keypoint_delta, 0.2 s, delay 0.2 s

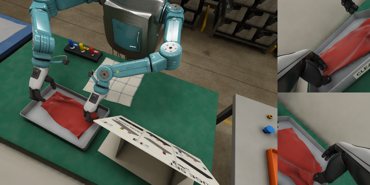R -361 591 354, -1 100 0, -42 0 -91, 56, tips 15 12 125, 21 83 126, 4 82 125. L -158 658 289, -4 99 -9, 41 10 91, 28, tips 15 -27 124, 21 -68 125, 5 -72 125. Base. Camera 686, 8 84 54, 100 -9 0

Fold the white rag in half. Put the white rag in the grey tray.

R537466551502500503500500495t500497500i500502500m500502500 L504433503503500508496498493t500506500i499496500m500499500 B500500500
